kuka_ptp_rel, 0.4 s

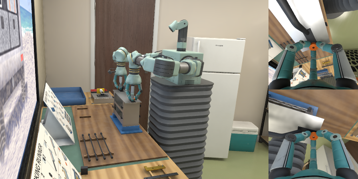R joints 87 36 -78 121 137 -125 -128, 409 -140 233, 0 0 -100, -23 -97 0, 19, tips 0 -16 146, 16 9 146, -15 9 146. L joints 96 40 -89 123 132 -111 127, 405 153 233, 0 0 -100, -99 -12 0, 19, tips 0 18 146, 15 -8 146, -15 -8 146. Torso joints 453. Base. Camera 814 1435 611, -30 -93 -23, -95 30 4

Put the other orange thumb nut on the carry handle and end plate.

R: PTP_REL {A1 6.88, A2 0.55, A3 -8.62, A4 -0.13, A5 -3.17, A6 10.12, A7 40.21}
R: GRIP(3.7)
L: PTP_REL {A1 -6.78, A2 -0.88, A3 9.05, A4 -0.16, A5 4.41, A6 -10.54, A7 -39.91}
L: GRIP(4.2)
SET_torso({t1 -1.0})
